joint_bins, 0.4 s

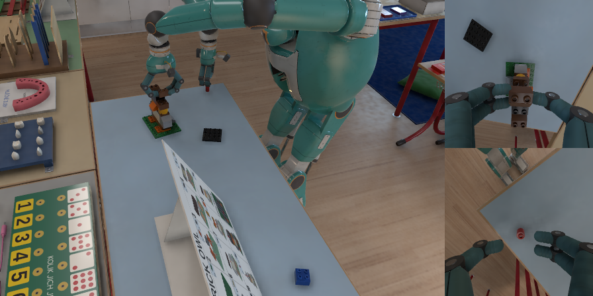R joints 72 67 -77 135 67 -79 36, 317 -190 40, 1 -1 -100, 64 77 0, 44, tips 0 -31 129, 12 30 130, -12 30 130. L joints 118 24 -106 61 -62 70 56, 559 -20 145, 0 -1 -100, 100 3 0, 26, tips 0 24 129, 12 -19 130, -12 -19 130. Torso joints 453. Base. Camera 879 966 804, -37 -66 -65, -89 46 3

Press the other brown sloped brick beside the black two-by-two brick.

128 128 128 128 128 128 128 89 128 128 128 128 128 128 128 128 128 124 126 126 127 124 123 128 22 128 128 128 128 128 128 128 128 128 128 128 128 128
